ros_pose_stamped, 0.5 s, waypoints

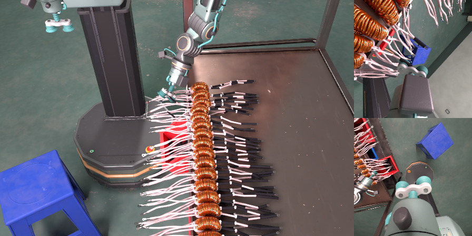R 459 5 370, 0 0 -100, 0 -100 0, 40. L 447 286 89, 41 -42 -81, 43 -69 58, 40. Camera 1309 352 847, -71 -3 -70, 0 100 -4
right_pose: {position: {x: 0.4593, y: 0.0051, z: 0.3699}, orientation: {x: -1.000, y: 0.000, z: 0.000, w: 0.000}}
right_gripper: {position: 0.0400}
left_pose: {position: {x: 0.4473, y: 0.2863, z: 0.0891}, orientation: {x: 0.909, y: 0.281, z: 0.139, w: 0.276}}
left_gripper: {position: 0.0400}

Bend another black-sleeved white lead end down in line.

right_pose: {position: {x: 0.4589, y: 0.0055, z: 0.3701}, orientation: {x: -1.000, y: 0.000, z: 0.000, w: 0.000}}
left_pose: {position: {x: 0.4473, y: 0.2871, z: 0.0908}, orientation: {x: 0.915, y: 0.282, z: 0.138, w: 0.254}}
